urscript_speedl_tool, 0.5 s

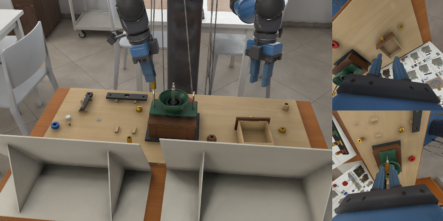R -51 566 875, 21 98 -2, 10 0 100, 14. L 285 578 865, 0 98 -20, 63 -16 -76, 33. Base. Camera 787, 0 63 78, 100 0 0

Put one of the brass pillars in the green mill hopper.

speedl(in_tool([0.004, 0.002, 0.014, 0.00, 0.02, 0.00]), a=5) # right
rq_move(255) # right
speedl(in_tool([0.000, 0.000, 0.000, 0.00, 0.00, 0.00]), a=5) # left
rq_move(166) # left
set_base([0.000, 0.000, 0.000])
